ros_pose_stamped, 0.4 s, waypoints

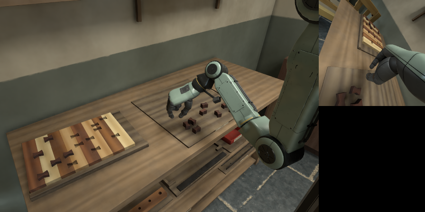R 475 -40 102, 22 -10 -97, 64 76 7, 8, tips 20 37 149, 21 76 150, 8 52 90, -13 48 80. Base. Camera 38 557 649, 56 -61 -56, -74 -67 0
pose: {position: {x: 0.4750, y: -0.0404, z: 0.1024}, orientation: {x: 0.345, y: 0.931, z: -0.009, w: 0.121}}
gripper: {position: 0.0082}
thumb: {thumb_x: 0.0196, thumb_y: 0.0369, thumb_z: 0.1485}
index: {index_x: 0.0208, index_y: 0.0762, index_z: 0.1502}
middle: {middle_x: 0.0083, middle_y: 0.0522, middle_z: 0.0900}
ring: {ring_x: -0.0131, ring_y: 0.0483, ring_z: 0.0796}
base: {forward: 0.0000, left: 0.0000, turn_left: 0.000}

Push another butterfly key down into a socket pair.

pose: {position: {x: 0.4541, y: -0.0918, z: 0.0753}, orientation: {x: 0.279, y: 0.951, z: -0.010, w: 0.130}}
gripper: {position: 0.0080}
thumb: {thumb_x: 0.0197, thumb_y: 0.0373, thumb_z: 0.1487}
index: {index_x: 0.0206, index_y: 0.0754, index_z: 0.1502}
ring: {ring_x: -0.0131, ring_y: 0.0484, ring_z: 0.0791}
base: {forward: 0.0005, left: 0.0000, turn_left: 0.000}
